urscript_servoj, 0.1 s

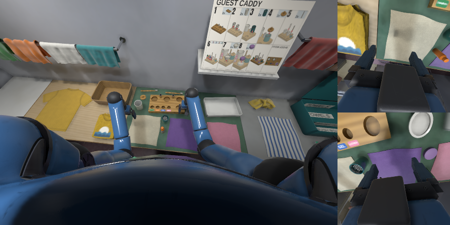R joints -15 16 89 0 -105 15, 514 -101 142, 0 0 -100, 0 -100 0, 94. L joints 17 4 110 0 -114 -17, 431 324 173, 0 0 -100, 0 -100 0, 94. Torso joints 795. Base. Camera 94 3 902, 47 3 -88, 7 -100 0
servoj([-0.2585, 0.2720, 1.5581, -0.0001, -1.8301, 0.2585]) # right
rq_move(0) # right
servoj([0.2996, 0.0692, 1.9222, -0.0013, -1.9896, -0.3028]) # left
rq_move(0) # left
set_torso([0.795])
set_base([0.000, 0.000, 0.0000])

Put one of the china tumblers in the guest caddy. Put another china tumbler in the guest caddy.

servoj([-0.2566, 0.2687, 1.5632, 0.0008, -1.8308, 0.2568]) # right
servoj([0.2974, 0.0663, 1.9275, -0.0021, -1.9908, -0.3009]) # left
set_base([0.028, 0.022, -0.0011])
